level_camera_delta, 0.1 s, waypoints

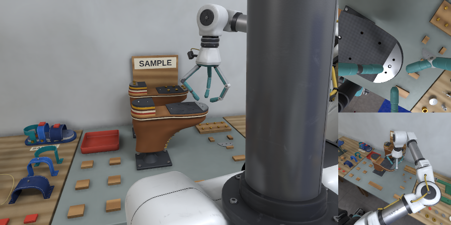R 128 272 733, -2 100 -2, 97 3 22, 44, tips 0 -28 168, 25 14 168, -25 14 168. Base. Camera 485, 0 38 93, 100 0 0

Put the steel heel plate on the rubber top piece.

R496499499500500500501t500500500i500500500m501501500 B509447500
